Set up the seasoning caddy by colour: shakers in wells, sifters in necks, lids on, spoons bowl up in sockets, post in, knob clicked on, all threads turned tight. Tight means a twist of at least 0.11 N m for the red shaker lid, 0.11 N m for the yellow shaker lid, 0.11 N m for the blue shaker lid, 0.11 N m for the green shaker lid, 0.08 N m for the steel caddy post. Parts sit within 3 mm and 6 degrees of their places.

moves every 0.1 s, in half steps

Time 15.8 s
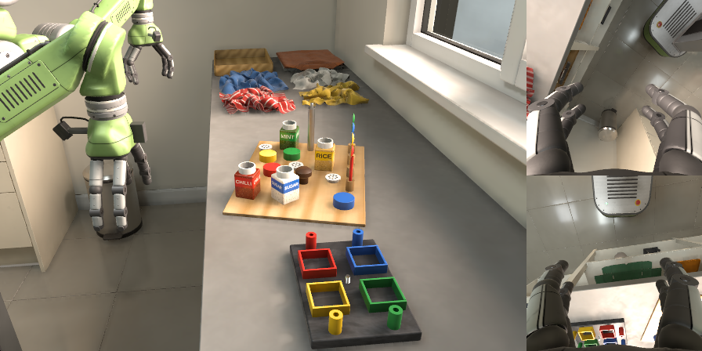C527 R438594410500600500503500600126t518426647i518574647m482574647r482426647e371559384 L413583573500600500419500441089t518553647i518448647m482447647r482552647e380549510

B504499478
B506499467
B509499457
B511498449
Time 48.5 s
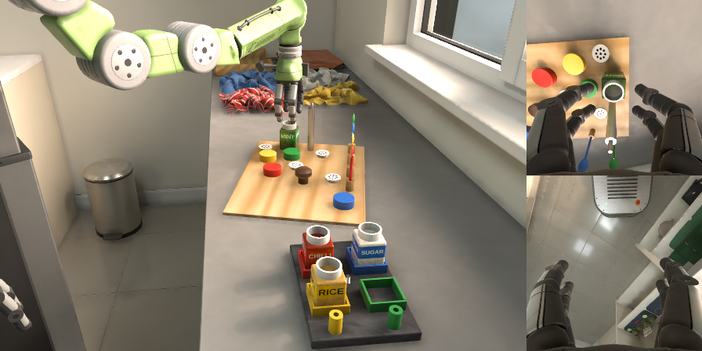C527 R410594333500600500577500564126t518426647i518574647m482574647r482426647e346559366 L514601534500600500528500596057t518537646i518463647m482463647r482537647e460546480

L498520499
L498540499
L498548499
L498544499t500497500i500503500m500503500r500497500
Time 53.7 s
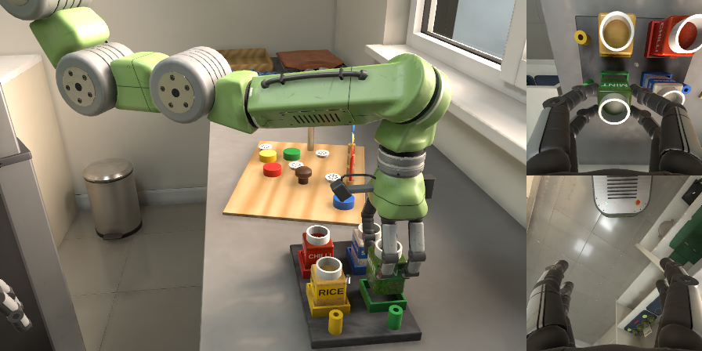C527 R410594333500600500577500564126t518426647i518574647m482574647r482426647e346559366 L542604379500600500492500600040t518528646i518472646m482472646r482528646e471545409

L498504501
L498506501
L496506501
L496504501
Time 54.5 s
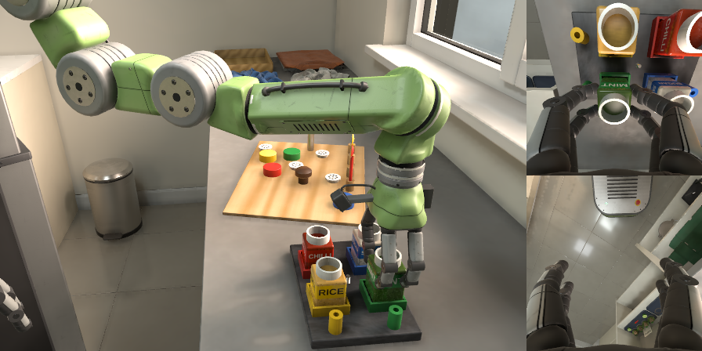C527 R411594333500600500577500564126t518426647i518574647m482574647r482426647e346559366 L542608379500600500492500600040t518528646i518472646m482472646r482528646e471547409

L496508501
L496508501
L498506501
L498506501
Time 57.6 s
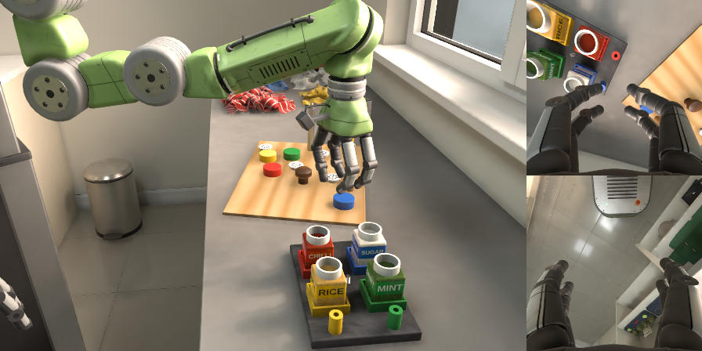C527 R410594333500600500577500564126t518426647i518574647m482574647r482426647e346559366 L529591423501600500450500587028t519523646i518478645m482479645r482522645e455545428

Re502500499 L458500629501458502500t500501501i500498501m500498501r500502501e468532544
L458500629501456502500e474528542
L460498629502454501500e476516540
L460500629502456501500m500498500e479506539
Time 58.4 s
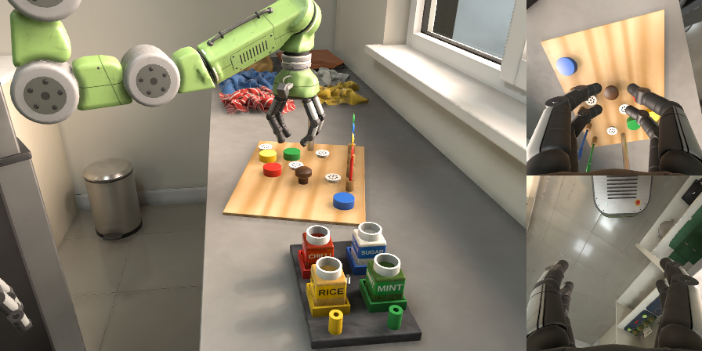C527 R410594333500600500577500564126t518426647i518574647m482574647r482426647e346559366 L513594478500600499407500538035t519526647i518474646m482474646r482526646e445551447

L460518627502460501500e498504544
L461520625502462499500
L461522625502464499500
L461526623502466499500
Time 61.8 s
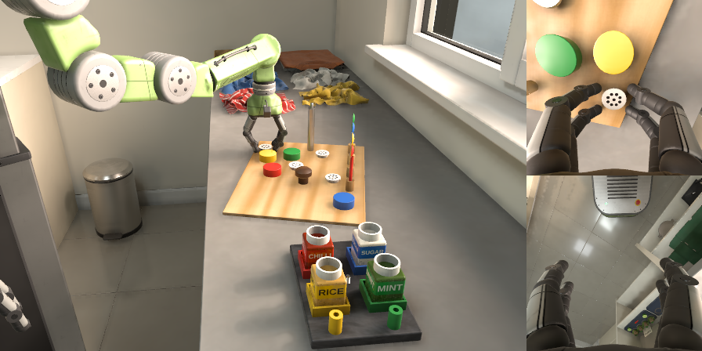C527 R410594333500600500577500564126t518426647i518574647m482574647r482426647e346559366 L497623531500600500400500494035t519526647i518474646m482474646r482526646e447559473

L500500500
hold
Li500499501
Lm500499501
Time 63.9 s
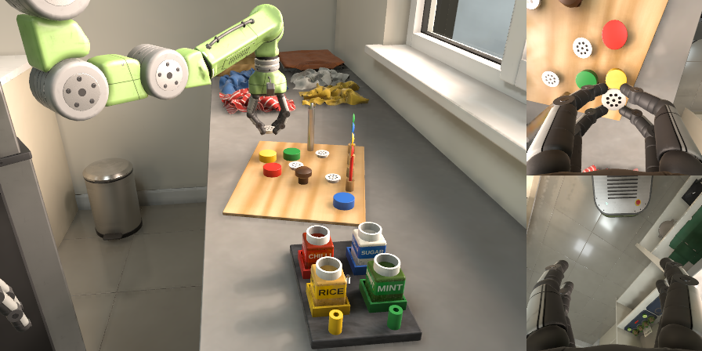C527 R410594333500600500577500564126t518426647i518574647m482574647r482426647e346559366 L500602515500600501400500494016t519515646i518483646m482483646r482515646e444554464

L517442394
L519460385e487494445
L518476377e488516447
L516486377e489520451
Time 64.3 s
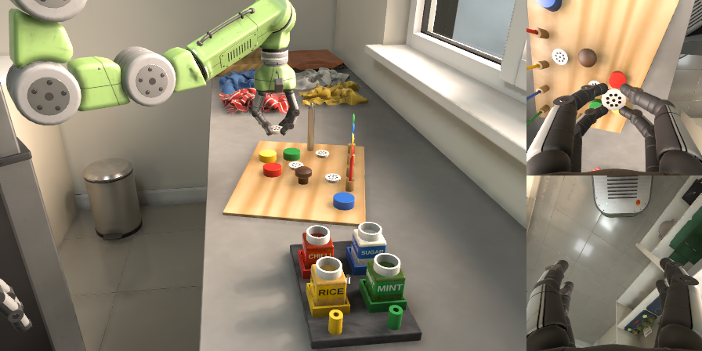C527 R410594333500600500577500564126t518426647i518574647m482574647r482426647e346559366 L504595490500600501400500494016t519515646i518483646m482484646r482515646e441553452

L518492375e487516454
L518498375e490514457
L518500375e491506461
L518498375e496506464
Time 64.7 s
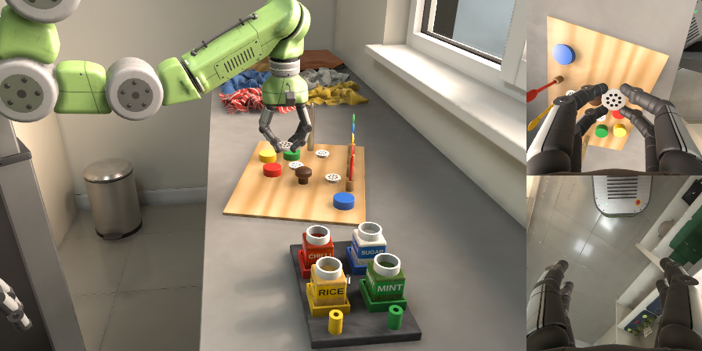C527 R410594333500600500577500564126t518426647i518574647m482574647r482426647e347559365 L508594463500600501400500494016t519515646i518483646m482484646r482515646e439556442

L518498375e499502467
L516500375e502496468
L516500375e508498469
L518500375e516502469
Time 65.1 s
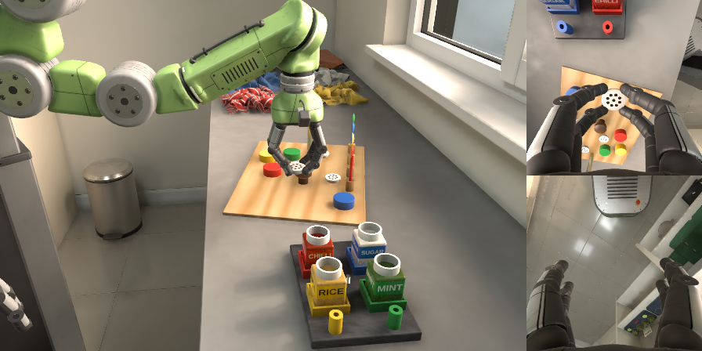C527 R410594333500600500577500564126t518426647i518574647m482574647r482426647e347559365 L513594436500600501400500494016t519515646i518483646m482484646r482515646e439556435

L518500375e522498467
L517500379e524494465
L516502384e525492464
L513506395
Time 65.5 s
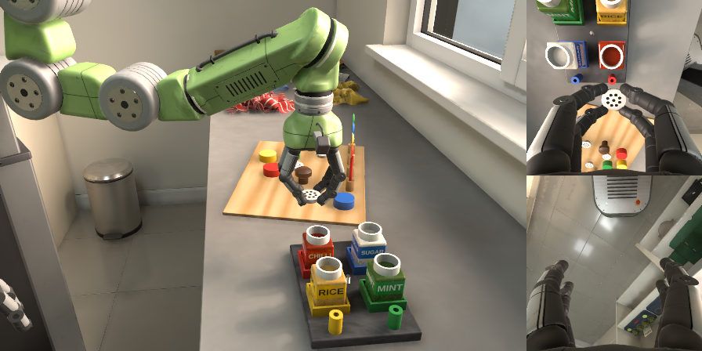C527 R411594333500600500577500564126t518426647i518574647m482574647r482426647e347559365 L517595411499600501400499494016t519515646i518483646m482484646r482515646e444555427

L512512414
L508516440
L504520468
L499516488
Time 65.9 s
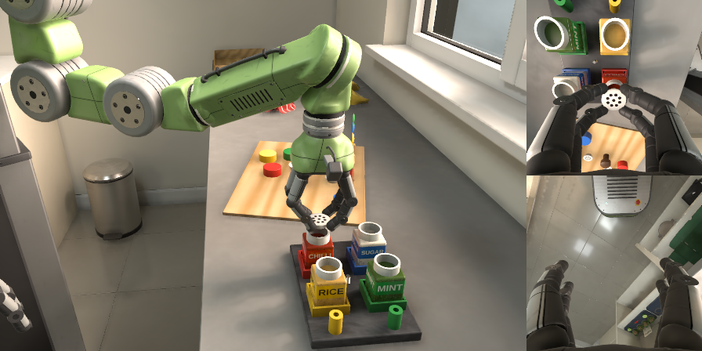C527 R410594333500600500577500564126t518426647i518574647m482574647r482426647e346559366 L519599399499600500400499494016t519515646i518483646m482484646r482515646e448555422

hold
L496500501
hold
hold
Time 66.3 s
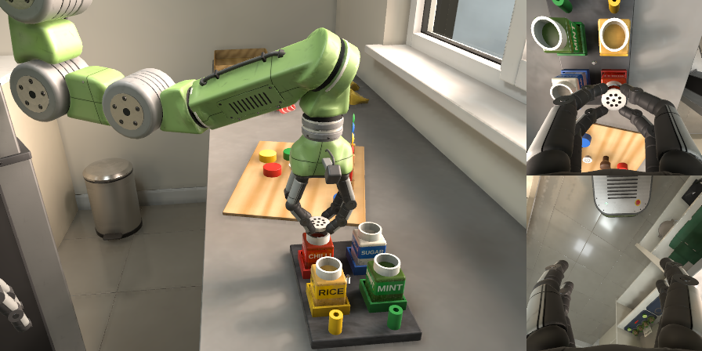C527 R410594333500600500577500564126t518426647i518574647m482574647r482426647e346559366 L518600399500600500400500494016t519515646i518483646m482484646r482515646e447556422

L498502501
L498504499
L498506499
L498510501
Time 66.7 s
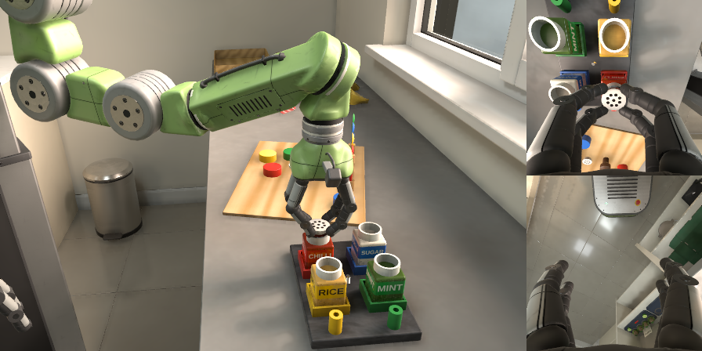C527 R410594333500600500577500564126t518426647i518574647m482574647r482426647e346559366 L519601399500600500400500494016t519515646i518483646m482484646r482515646e447557422

L496512501
L496510501
hold
hold
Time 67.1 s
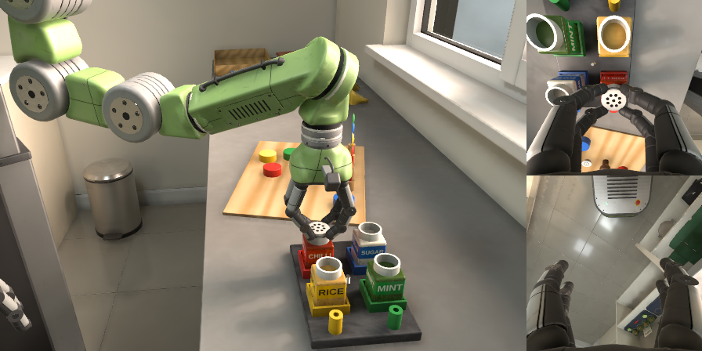C527 R410594333500600500577500564126t518426647i518574647m482574647r482426647e346559366 L518603399500600500400500494016t519515646i518483646m482484646r482515646e447558422

hold
L498502501t500498500i500503499m500503499r500497500
L498500501t500499500i500500501m500500501r500499500
Lt500501500i500499500m500499500r500501500
L498498501t500501500i500498500m500498500r500501500
L498492501t500502499i500498499m500498499r500502499
L498486501
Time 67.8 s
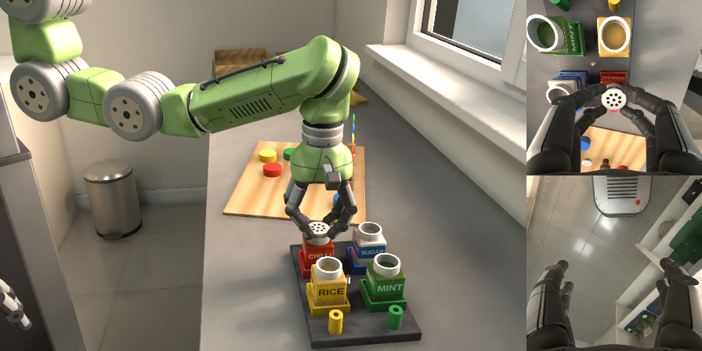C527 R410594333500600500577500564126t518426647i518574647m482574647r482426647e347559365 L519602399500600500400500494020t519517646i518481646m482481646r482518646e447558422

L498484501i500499500
L498484501t500501500r500501500
Lt500502501r500501501
Lm500499501r500501501
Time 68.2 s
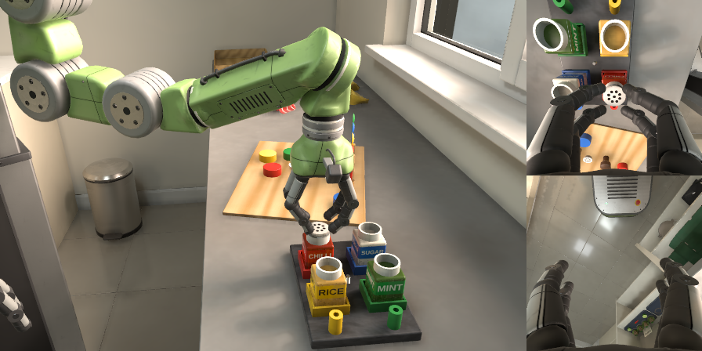C527 R410594333500600500577500564126t518426647i518574647m482574647r482426647e346559366 L519599399500600500400500494023t519520646i518480646m482480646r482519646e448556422

Lr500501501
Lt500496500i500504500m500504500r500496500
Lm500505500
Lt500495500i500504500m500505500r500495500
Lt500495500i500504500m500505500r500496500
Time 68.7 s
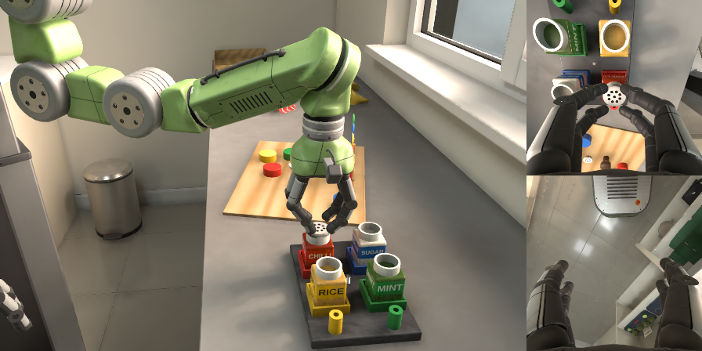C527 R410594333500600500577500564126t518426647i518574647m482574647r482426647e346559366 L519600399500600500400500494014t519515646i518484646m482485647r482515646e448556422

Lt500495500i500504500m500505500r500496500
Lt500495500i500504500m500505500r500496500
Lt500495500i500504500m500505500r500496500
Lt500495500i500504500m500505500r500496500
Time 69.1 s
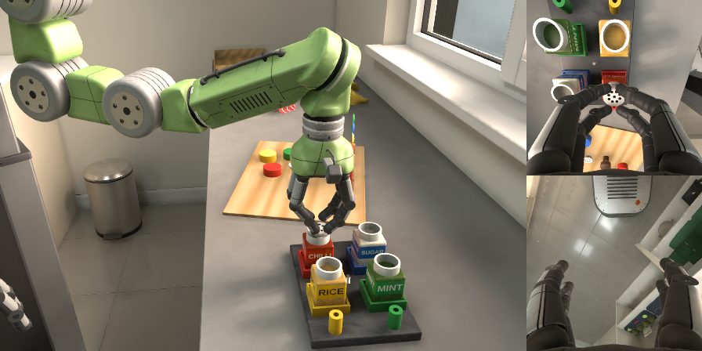C527 R410594333500600500577500564126t518426647i518574647m482574647r482426647e346559366 L519600399500600500400500494003t519508646i518488646m482490647r482510646e448556422

Lt500495500i500505500m500505500r500496500
Li500505500m500505500r500495500
L496500501i500505500r500495500
L496506501i500502499m500503499r500498499
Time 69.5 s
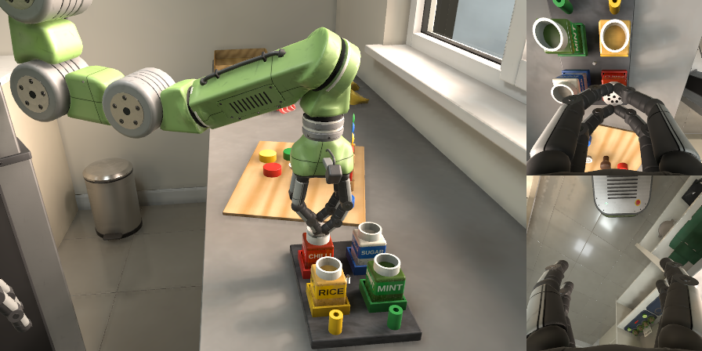C527 R410594333500600500577500564126t518426647i518574647m482574647r482426647e346559366 L519600399500600500400500494000t519506647i518492647m482494647r482507647e448556422

L498514501t499495498i500506497m500507497r500494497
L498520501t499493497i500508496m500509496r500492496
L496524501t500490495i500514493m500515493r500486493
L496528501t500488494i500517492m500517491r500483492
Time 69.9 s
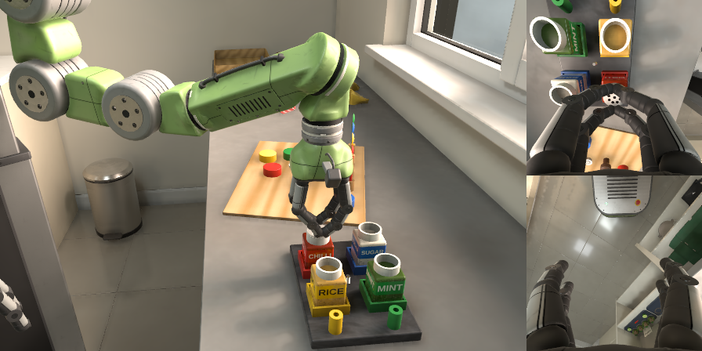C527 R410594333500600500577500564126t518426647i518574647m482574647r482426647e347559365 L519601399501600500400501494000t518503646i518493646m482495646r482506646e447557422

L496530501
L497530503501500502500
hold
hold
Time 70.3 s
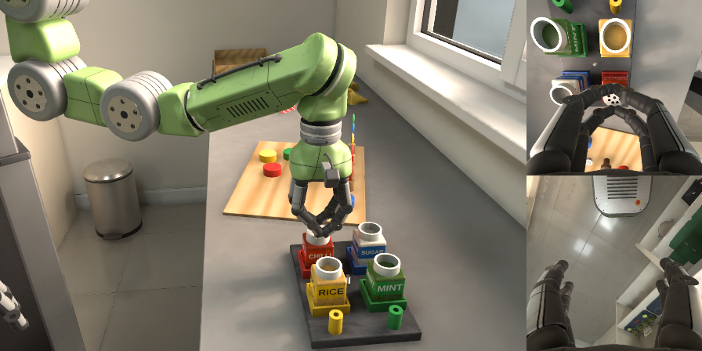C527 R410594333500600500577500564126t518426647i518574647m482574647r482426647e347560365 L519601399502600500400502494000t518503646i518493646m482496646r482506646e447558422

L497514503
L497500505
L502488516
L506480536500502500500m500516492r500484492
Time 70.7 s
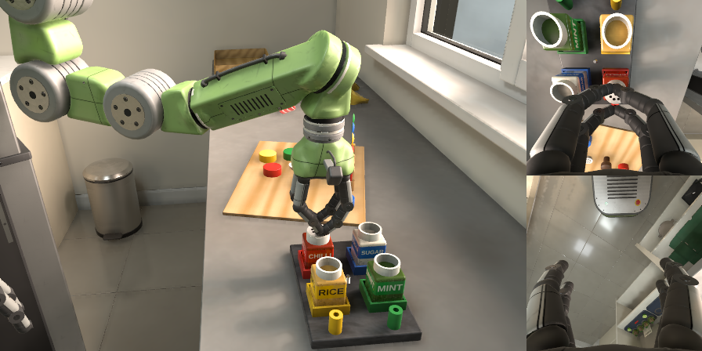C527 R411594332500600500577500564126t518426647i518574647m482574647r482426647e347560365 L520600401500600500400500494000t518503646i518493646m482496646r482506646e447557423

L510480568500522500500t500497497i500508495m500507495r500492495
L516488597500546500500t500512500i500493499m500491499r500508499
L520494613500568500500t500521501i500483501m500480501r500518501e514500536
L524498618500580500500t500520501i500481501m500480501r500519501e516500537
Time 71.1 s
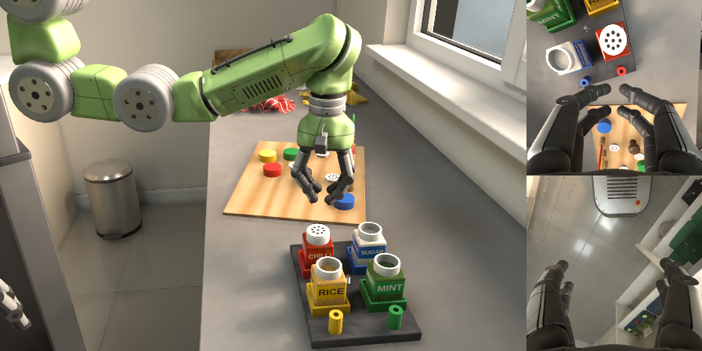C527 R410594333500600500577500564126t518426647i518574647m482574647r482426647e346559366 L523598422500600499405500532019t518519647i518484646m482484646r482516646e449556429

L525500615502586499500m500486501r500514501e520500536
L524500610502588499500t500504500i500494500e522500535
L521500606501588498500e526504536
L519504607499588498500e529508540
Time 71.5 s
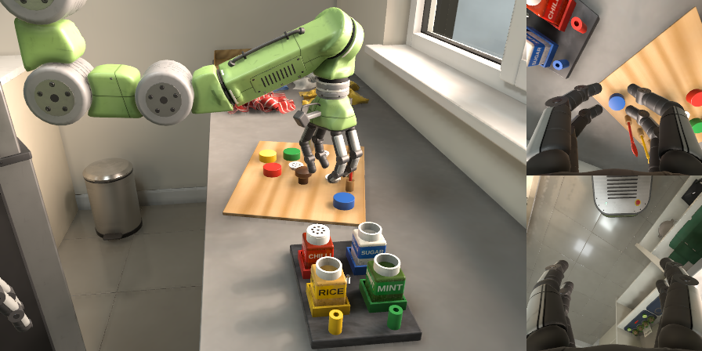C527 R411594333500600500577500564126t518426647i518574647m482574647r482426647e347560365 L529599446500600499444501583035t518526647i518474646m482475646r482526646e454556437

L522508610502588499500e532508543
L522514612502588499500
L522520612501580498500
L522522610501568498500
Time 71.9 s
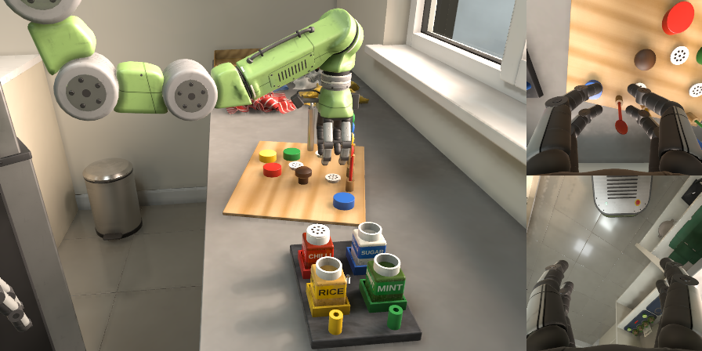C527 R411594333500600500577500564126t518426647i518574647m482574647r482426647e347560365 L534603471499600499502501600035t518526647i518474646m482474646r482526646e462558448

L517528593501546498500
L512532567501522498500
L506530536
L502524514504502499500
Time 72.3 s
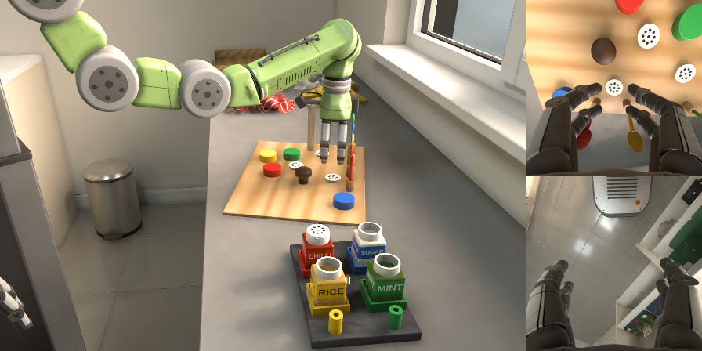C527 R411594333500600500577500564126t518426647i518574647m482574647r482426647e347560365 L537609484499600499518501598035t518526647i518474646m482474646r482526646e467560455

L498514501
hold
hold
L498498501
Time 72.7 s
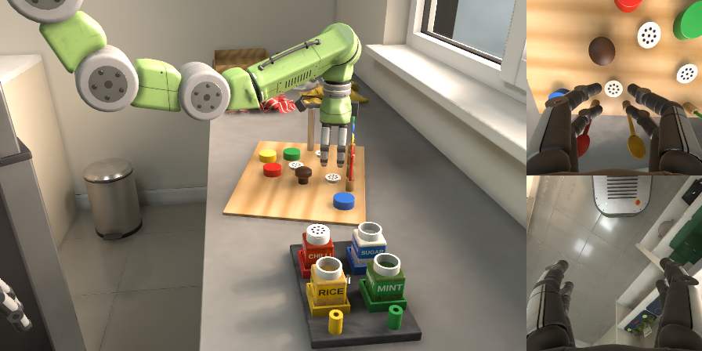C527 R410594333500600500577500564126t518426647i518574647m482574647r482426647e347560365 L537611483500600500518500598035t518526647i518474646m482474646r482526646e466561455

L498502501
L498520501
L498538499
L497544497499500498500
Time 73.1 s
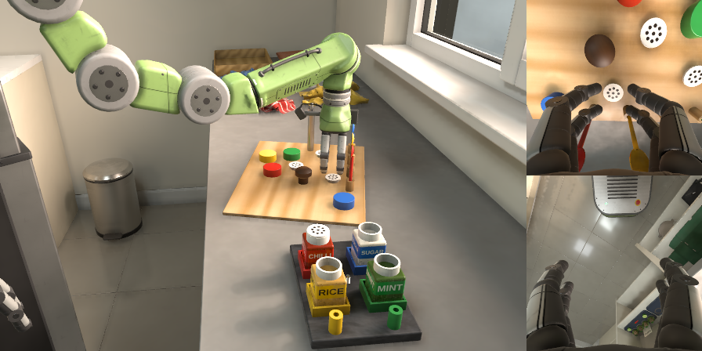C527 R410594333500600500577500564126t518426647i518574647m482574647r482426647e347560365 L537616483500600500518500598035t518526647i518474646m482474646r482526646e466563455

L498542499t500497500i500502500m500502500r500498500
L498534501t500495500i500504500m500504500r500496500
L498524501t500495500r500496500
Lt500495500i500504500m500504500r500496500
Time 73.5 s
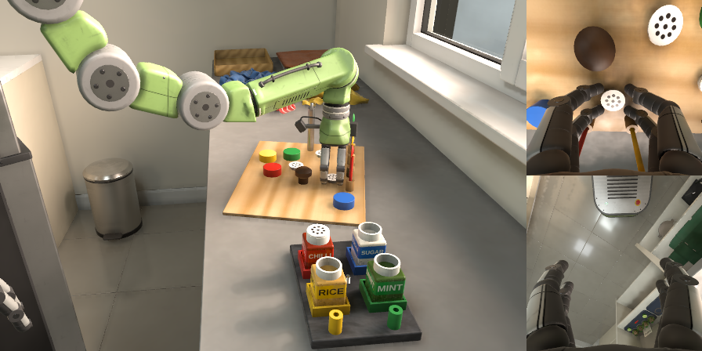C527 R410594333500600500577500564126t518426647i518574647m482574647r482426647e347560365 L537623484500600500518500598027t519521647i518478646m482478646r482523646e465566455

L496504499t500495500i500504500m500504500r500496500
Lt500495500i500504500m500504500r500496500
Lt500495500i500504500m500504500r500496500
Lt500495499i500504500m500504500r500496500
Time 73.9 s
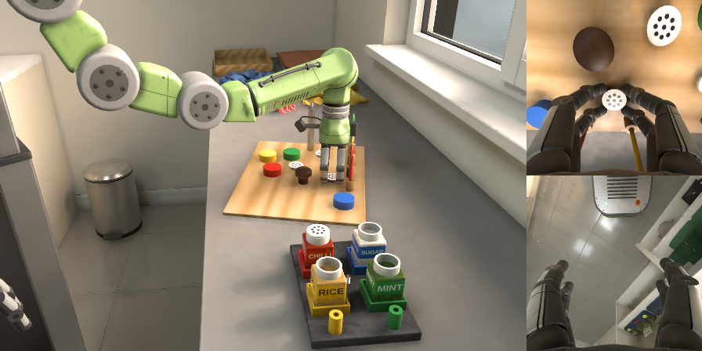C527 R410594333500600500577500564126t518426647i518574647m482574647r482426647e347560365 L537623484500600500518499598019t518517647i518482646m482482646r482519646e465566455

Lt500494499i500504500m500504500r500496500
L495502495t500499500i500504500m500499500r500501500
L492490486t500497499i500504499m500504499r500496499
L486472471t500496498i500505498m500507498r500493498
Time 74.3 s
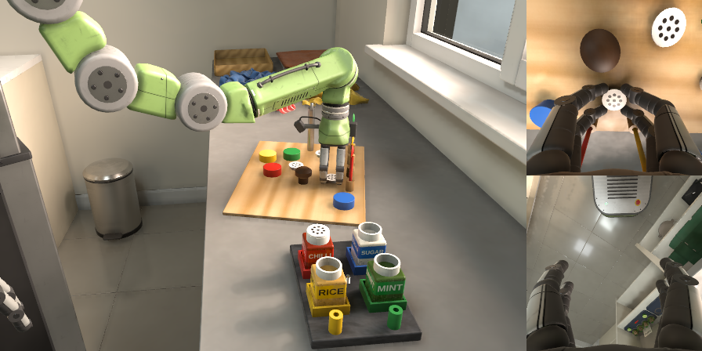C527 R411594333500600500577500564126t518426647i518574647m482574647r482426647e347560365 L536621481500600500518500598016t519516647i518484647m482483646r482518646e465566454

L477450446i500504498m500506498r500494498
L466438422i500504498m500506498r500494498
L462432405i500505498
L460432399
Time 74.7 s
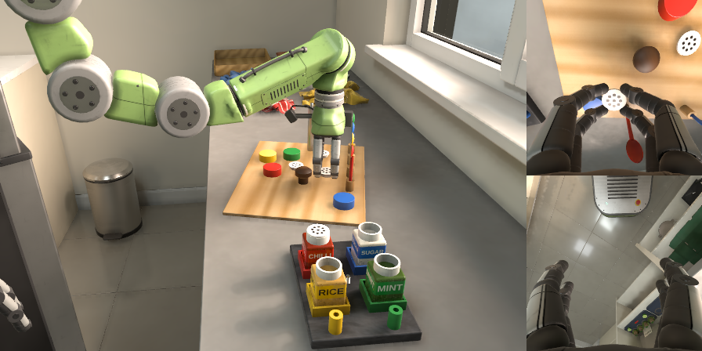C527 R410594333500600500577500564126t518426647i518574647m482574647r482426647e347560365 L530609464501600501518499598015t519515646i518484646m482483646r482517646e458566446

L460434397e466464458
L460438397
L462444398
L467458395
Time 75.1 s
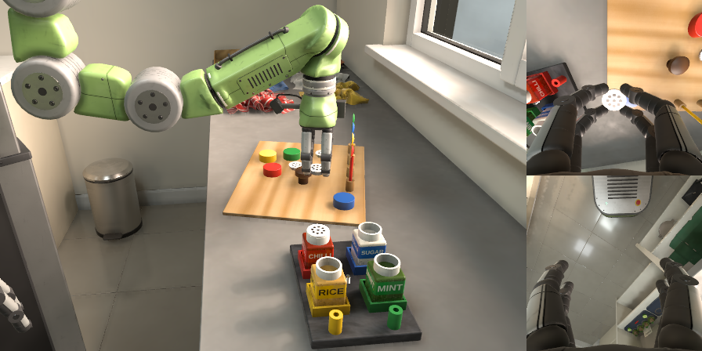C527 R410594333500600500577500564126t518426647i518574647m482574647r482426647e346559365 L522596442501600501518499598015t519515646i518484646m482483646r482517646e449559437

L482472389
L499490382
L521498380
L541498383
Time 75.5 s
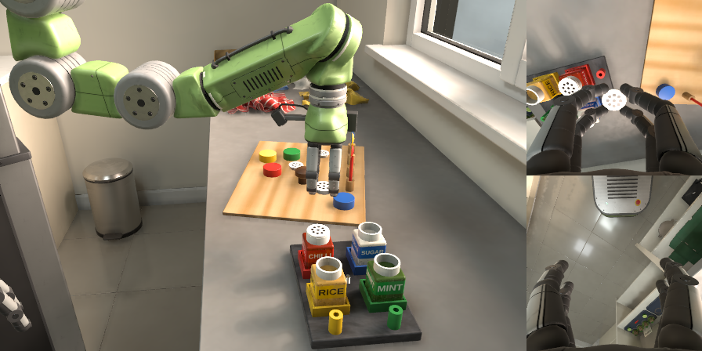C527 R410594333500600500577500564126t518426647i518574647m482574647r482426647e347559365 L524594417500600501518499598015t519515646i518484646m482483646r482517646e450555429

L550498385
L550498387
L549498391
L546502396
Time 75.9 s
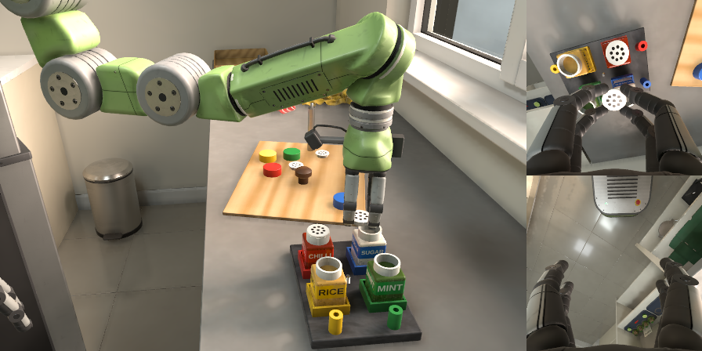C527 R411594333500600500577500564126t518426647i518574647m482574647r482426647e346559366 L536595392499600501518500598015t519515646i518484646m482483646r482517646e463549418

L538508413
L530514434
L518518460
L506518484
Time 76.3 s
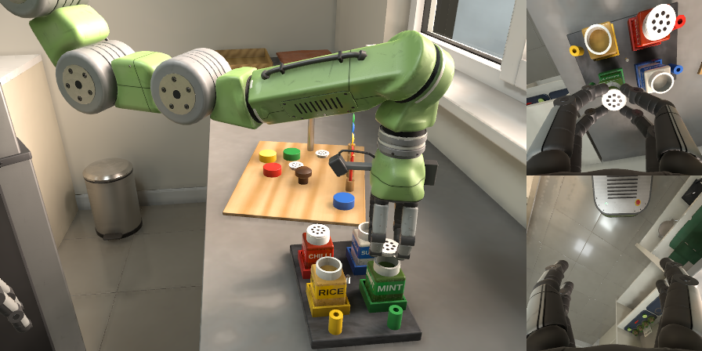C527 R411594333500600500577500564126t518426647i518574647m482574647r482426647e346559366 L542599380499600500518500598015t519515646i518484646m482483646r482517646e471546409

L499512498
hold
hold
hold
